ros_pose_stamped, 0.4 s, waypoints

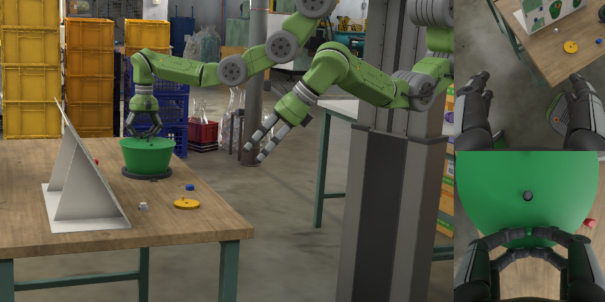R 371 -655 102, 2 3 -100, 92 -39 1, 7, tips 18 -12 131, 18 12 131, -18 7 130, -18 -7 130. L 536 51 239, 35 -46 -81, -82 -57 -4, 126, tips 18 74 147, 18 -74 147, -18 -74 147, -18 74 147. Base. Camera 1575 1069 572, -66 -72 -23, -74 67 5
right_pose: {position: {x: 0.3712, y: -0.6554, z: 0.1022}, orientation: {x: -0.833, y: -0.554, z: -0.018, w: 0.007}}
right_gripper: {position: 0.0074}
right_thumb: {thumb_x: 0.0181, thumb_y: -0.0117, thumb_z: 0.1308}
right_index: {index_x: 0.0184, index_y: 0.0117, index_z: 0.1310}
right_middle: {middle_x: -0.0184, middle_y: 0.0070, middle_z: 0.1298}
right_ring: {ring_x: -0.0184, ring_y: -0.0068, ring_z: 0.1297}
left_pose: {position: {x: 0.5361, y: 0.0513, z: 0.2387}, orientation: {x: 0.840, y: -0.448, z: 0.279, w: 0.128}}
left_gripper: {position: 0.1261}
left_thumb: {thumb_x: 0.0184, thumb_y: 0.0740, thumb_z: 0.1466}
left_index: {index_x: 0.0184, index_y: -0.0741, index_z: 0.1465}
left_middle: {middle_x: -0.0184, middle_y: -0.0741, middle_z: 0.1465}
left_ring: {ring_x: -0.0184, ring_y: 0.0741, ring_z: 0.1465}
base: {forward: 0.0000, left: 0.0000, turn_left: 0.000}

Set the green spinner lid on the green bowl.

right_pose: {position: {x: 0.3711, y: -0.6553, z: 0.1021}, orientation: {x: -0.832, y: -0.554, z: -0.018, w: 0.008}}
right_gripper: {position: 0.0304}
right_thumb: {thumb_x: 0.0181, thumb_y: -0.0254, thumb_z: 0.1318}
right_index: {index_x: 0.0184, index_y: 0.0262, index_z: 0.1310}
right_middle: {middle_x: -0.0184, middle_y: 0.0245, middle_z: 0.1307}
right_ring: {ring_x: -0.0184, ring_y: -0.0242, ring_z: 0.1306}
left_pose: {position: {x: 0.5365, y: 0.0511, z: 0.2385}, orientation: {x: 0.839, y: -0.449, z: 0.280, w: 0.128}}
base: {forward: 0.0000, left: 0.0002, turn_left: 0.000}
